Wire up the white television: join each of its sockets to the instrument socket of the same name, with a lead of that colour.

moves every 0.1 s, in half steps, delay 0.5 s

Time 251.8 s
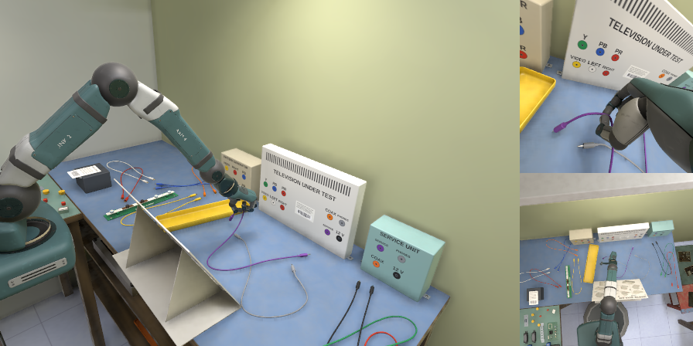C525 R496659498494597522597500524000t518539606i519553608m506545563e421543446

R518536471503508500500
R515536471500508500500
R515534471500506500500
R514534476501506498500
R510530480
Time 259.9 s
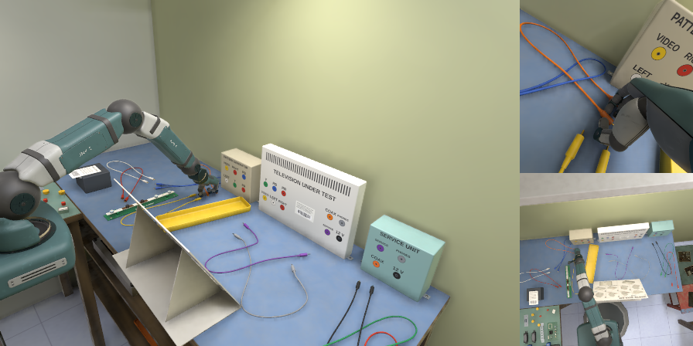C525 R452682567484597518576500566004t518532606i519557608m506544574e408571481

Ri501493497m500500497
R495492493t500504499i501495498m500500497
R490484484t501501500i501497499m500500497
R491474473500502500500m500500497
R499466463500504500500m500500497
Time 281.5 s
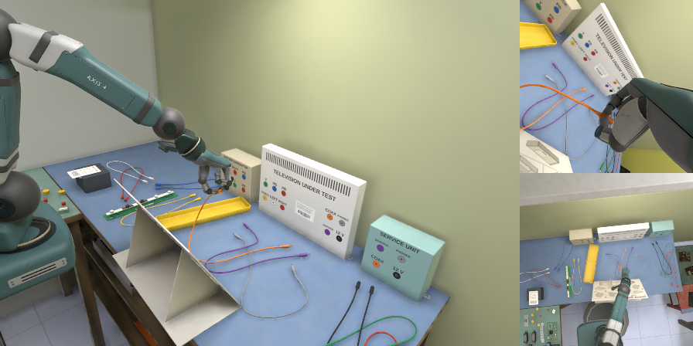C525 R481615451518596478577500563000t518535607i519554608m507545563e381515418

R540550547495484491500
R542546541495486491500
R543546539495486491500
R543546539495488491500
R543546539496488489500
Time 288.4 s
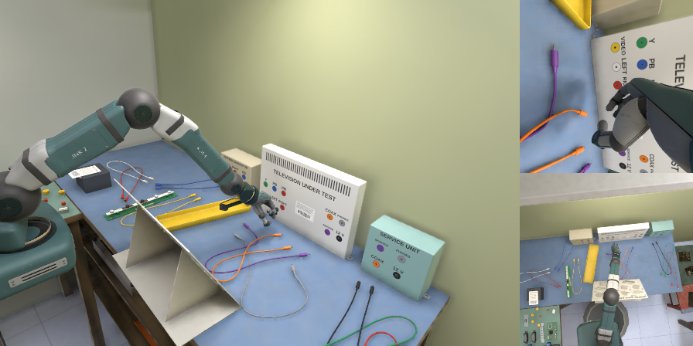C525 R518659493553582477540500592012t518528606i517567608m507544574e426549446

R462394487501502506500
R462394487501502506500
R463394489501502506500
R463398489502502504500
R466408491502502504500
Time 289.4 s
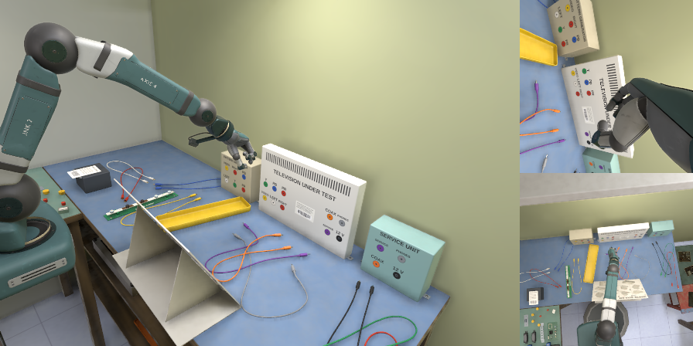C525 R496603486547586479542499591012t518528606i517567608m507544574e392519428

hold
B496500506
R500500500 B489500517
R497498498500500500500 B480499531
R496496499 B472499543
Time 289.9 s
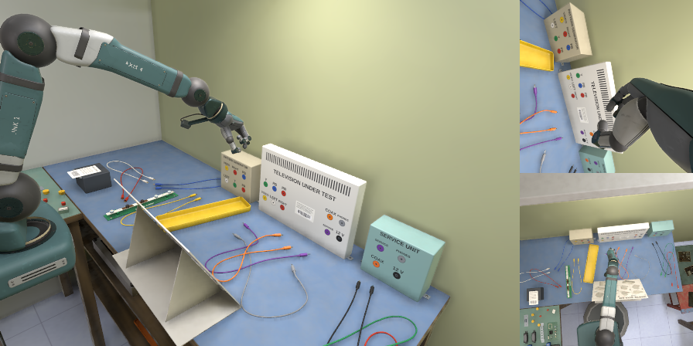C525 R493595486546586479543500590012t518528606i517567608m507544574e388518426

B466498551
R498500499 B461498559
R497500500 B456497566
B452497572
R498498499500500500500 B450497574
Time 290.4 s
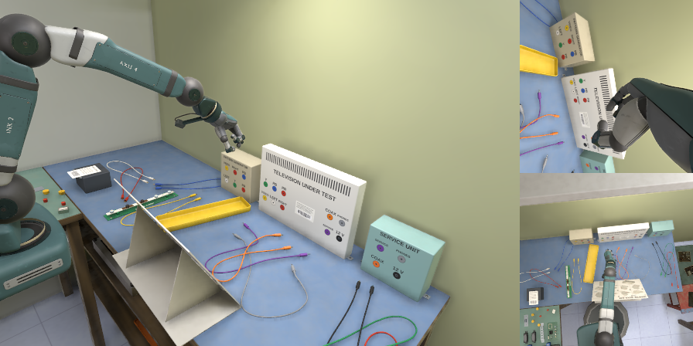C525 R483595490547586482536500593012t518528606i517567608m507544574e381518423

B450496576
B451496576
B453497570
B456497563
B461498559
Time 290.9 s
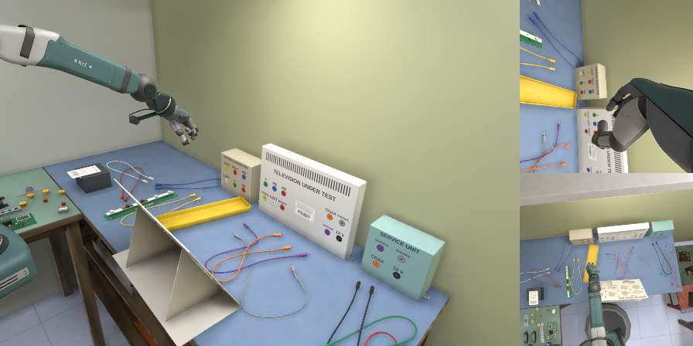C525 R442595500550586494512500599012t518528606i517567608m507544574e360518410

B467498550
R502502501 B474498539
B482499528
B490499514
R503502502
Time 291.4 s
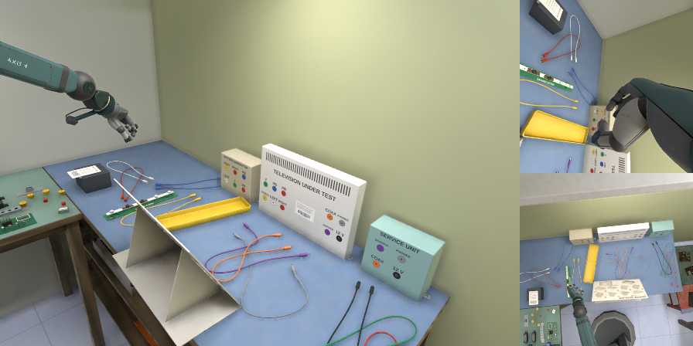C525 R397595500550587508485500599012t518528606i517567608m507544574e342518391

R503502502 B500499498
B501499492
B500499487
B500499481
B500499476
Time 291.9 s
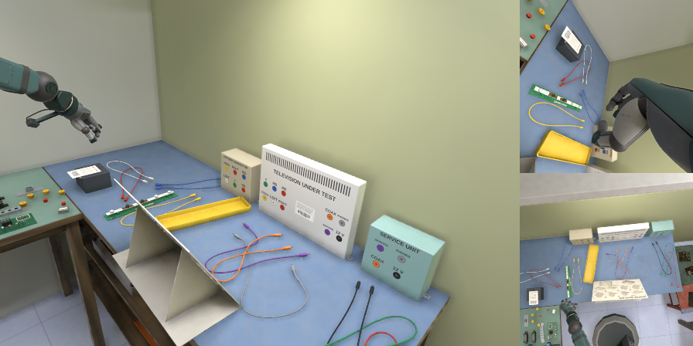C525 R379595495549586513474500597012t518528606i517567608m507544574e338518383

B500499471
B500499466
R501500498 B500499461
B500499456
B499499452
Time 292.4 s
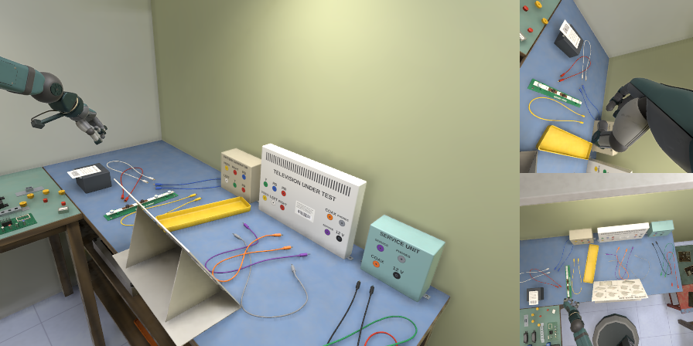C525 R387595493549586510479500598012t518528606i517567608m507544574e340518382

B499499448
R501498498 B500499443
B500499439
B500499436
B499499434
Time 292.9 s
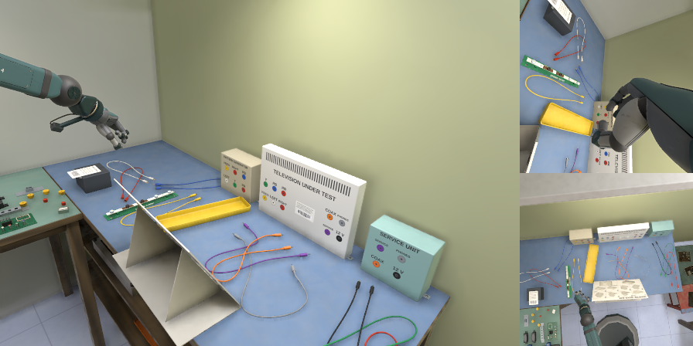C525 R408595483550586503494500600012t518528606i517567608m507544574e346518380

B499499430
R501500498 B499499426
B500499423
B500499422
R500500500500500500500 B499499421
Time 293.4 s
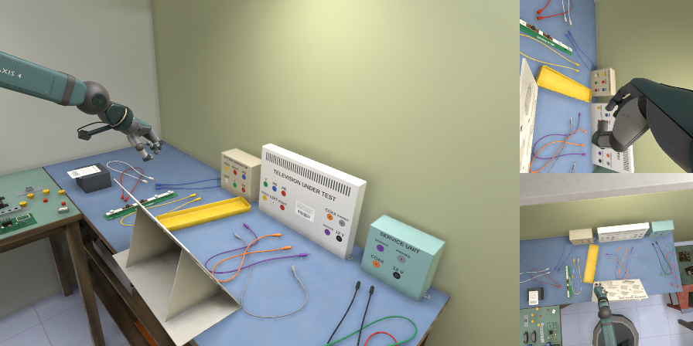C525 R438595461550586492517500599012t518528606i517567608m507544574e354518375

B499499418
B499499416
B499499415
B499499415
B499499414
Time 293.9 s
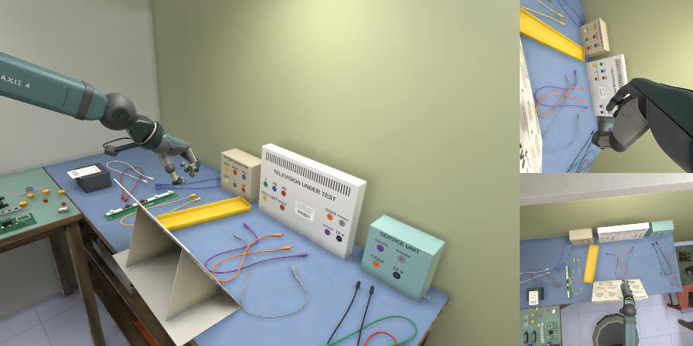C525 R467595425545586478544500590012t518528606i517567608m507544574e363518366

R501500498 B499499415
B499498414
B499498415
B499498416
B499498416
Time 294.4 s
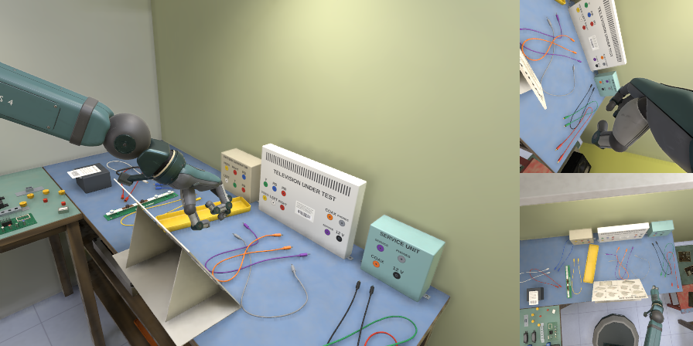C525 R486595377536586465570500571012t518528606i517567608m507544574e368518354

B499498418
B499498421
B499498422
B499498424
B499498428
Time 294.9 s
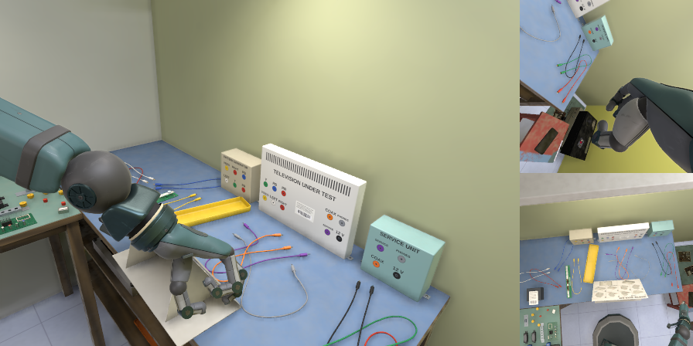C525 R489595324522586455589500545012t518528606i517567608m507544574e370518341

B499498431
B499498434
R500500500 B498497436
B498497441
B498497443
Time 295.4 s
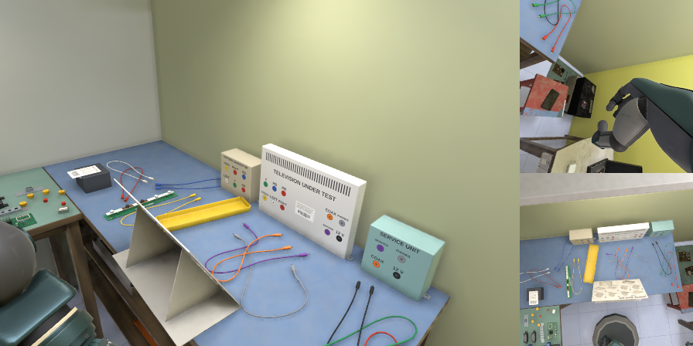C525 R476595278508586450599500516012t518528606i517567608m507544574e367518329

R500500500 B498497448
B498497453
B498497457
B498497462
R500500500 B498497466
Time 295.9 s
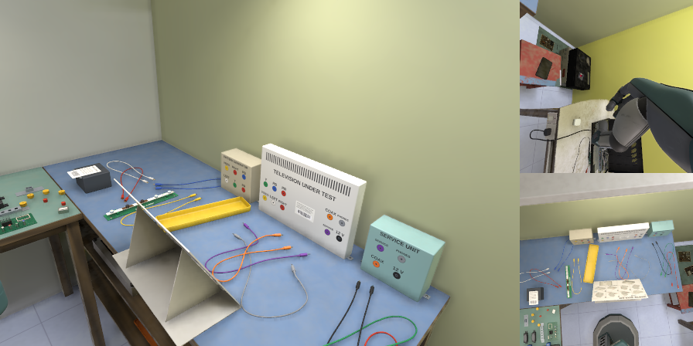C525 R456595244496586450600500492012t518528606i517567608m507544574e363518320

B498497471
B498497476
B498497481
R502500501 B499497486
B499497491
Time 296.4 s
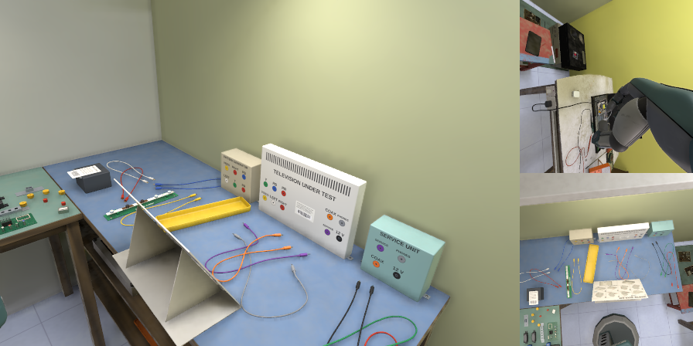C525 R438595224488586451597500476012t518528606i517567608m507544574e359518315

R502500501
B502497504
B507497513
B512497525
B517497538
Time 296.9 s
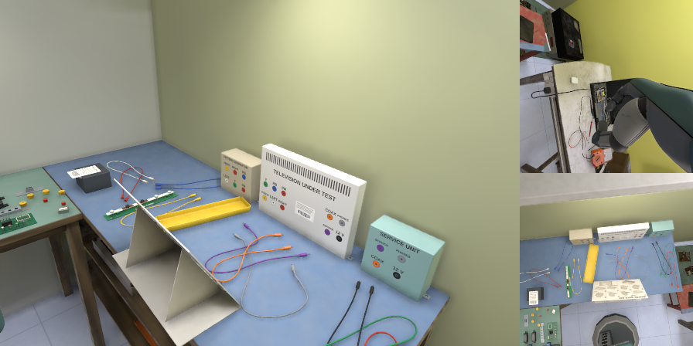C525 R428595217484586452595500468012t518528606i517567608m507544574e357518313

R502500501500500500500 B522498549
B527499561
R503500500 B531500571
R502500501 B535501577
B538501582
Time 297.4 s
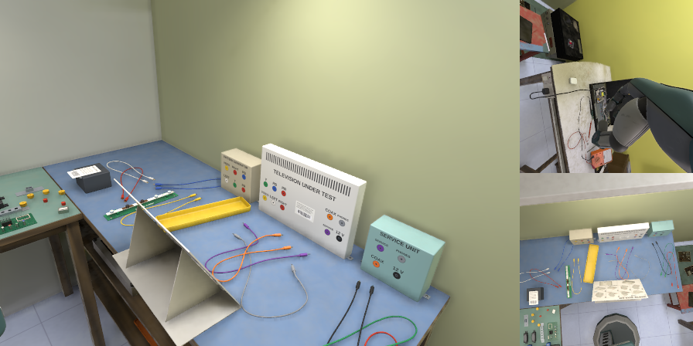C525 R435595217485587452596500471012t518528606i517567608m507544574e362518311

B541502587
R502500501 B544503592
B546504594
B547505594
B548505594
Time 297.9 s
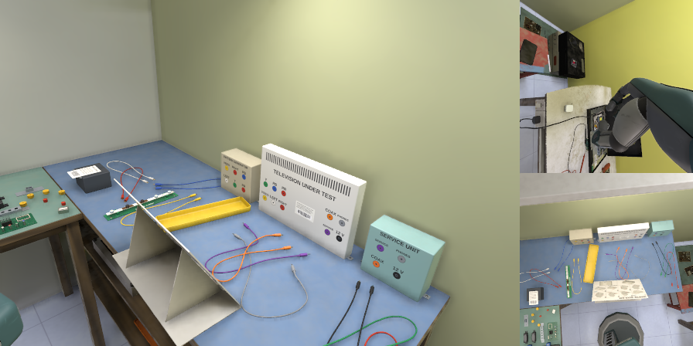C525 R471595231495587450599500490012t518528606i517567608m507544574e383518309

B548505591
B547506589
B545506585
B544505578
B542505572
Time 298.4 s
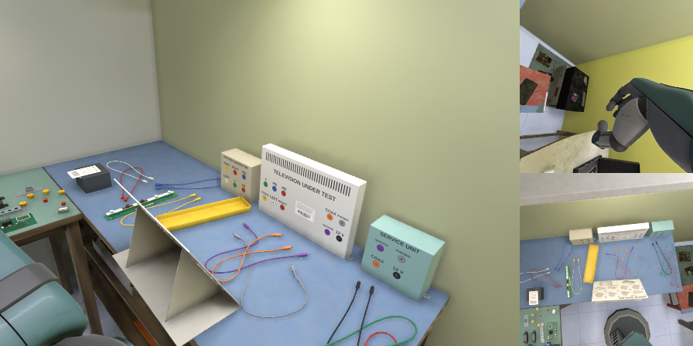C525 R519595267510587451598500520012t518528606i517567608m507544574e412518315

B539505567
B535504559
R498498499 B530504549
R500500497 B525503541
B521503532
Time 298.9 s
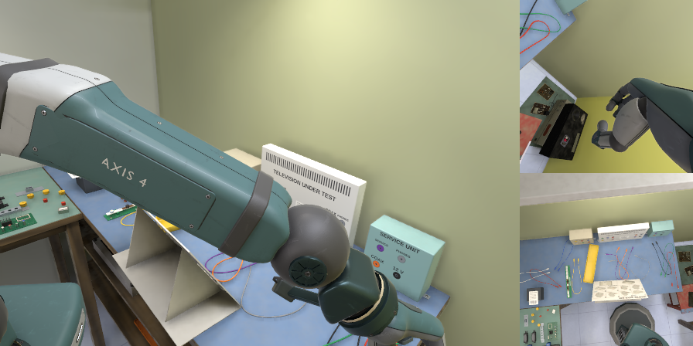C525 R554595315525587457587500549012t518528606i517567608m507544574e437518328

B517503524
B511503517
R500498497 B506502508
R498498496
hold
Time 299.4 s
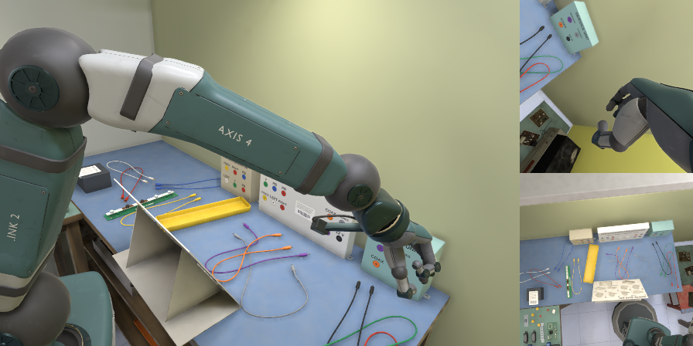C525 R570595353533587462575500566012t518528606i517567608m507544574e451518341

hold
hold
B503500500
B511500499
B517500498
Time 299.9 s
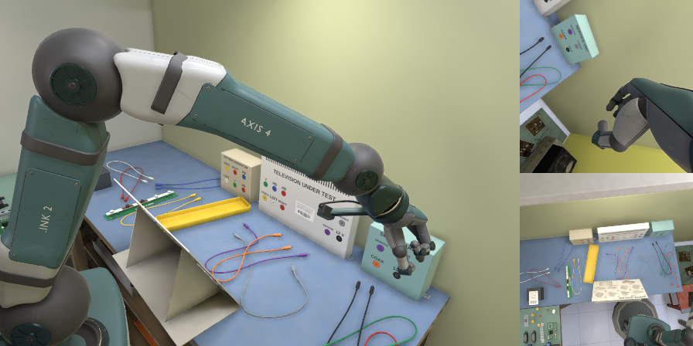C525 R573595361535587464572500569012t518528606i517567608m507544574e454518343

B514500495
hold
hold
hold
hold
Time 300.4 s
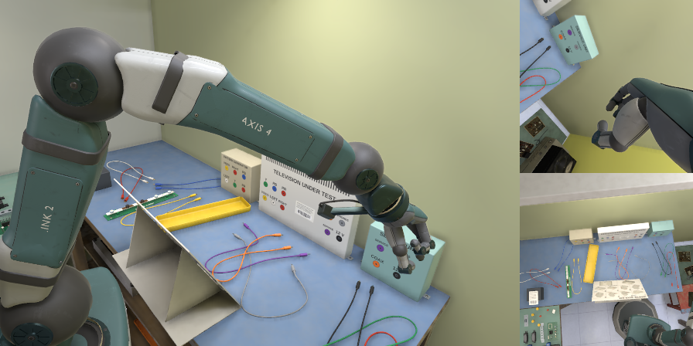C525 R575595364535586464571500570012t518528606i517567608m507544574e457518345

hold
hold
hold
hold
hold
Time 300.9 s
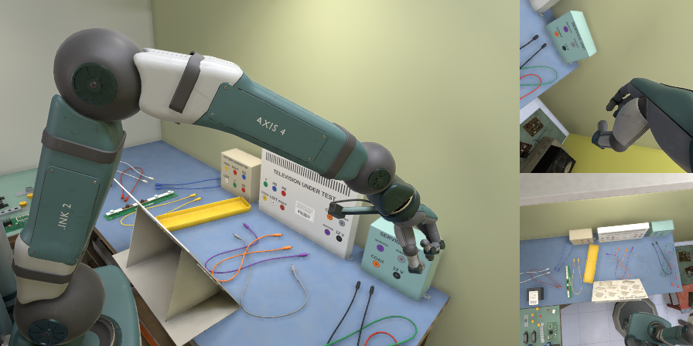C525 R578595363535586464573500569012t518528606i517567608m507544574e459518345

hold
R492516527498492499500
R484534556497484495500
R477546574496480492500
R474552581496478492500
